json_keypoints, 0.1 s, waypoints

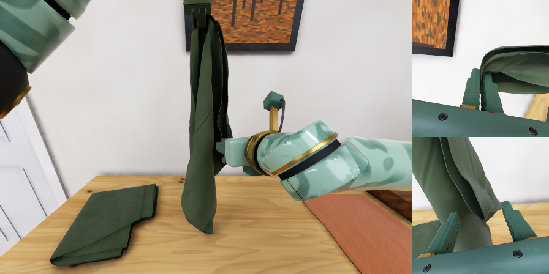R 562 -68 1128, 93 22 -31, 22 -98 -2, 62. L 634 10 1415, 93 -4 -36, -36 2 -93, 5. Base. Head 0 20. Camera 222 0 1275, 94 0 -34, 0 -100 0
{"right": {"points": [450.7, -94.2, 1165.3, 552.7, -28.6, 1128.5, 570.7, -108.2, 1127.1]}, "left": {"points": [521.8, 14.6, 1457.9, 629.2, 9.7, 1403.2, 638.0, 9.3, 1426.1]}, "base": [0.0, 0.0, 0.000], "head": [0.001, 0.351]}

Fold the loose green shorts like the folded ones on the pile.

{"right": {"points": [477.0, -85.9, 1158.1, 579.1, -20.2, 1121.6, 597.2, -99.7, 1120.2]}, "left": {"points": [522.5, 14.6, 1458.2, 630.5, 9.6, 1405.4, 637.8, 9.3, 1424.0]}, "base": [0.5, -0.8, 0.000], "head": [0.001, 0.354]}
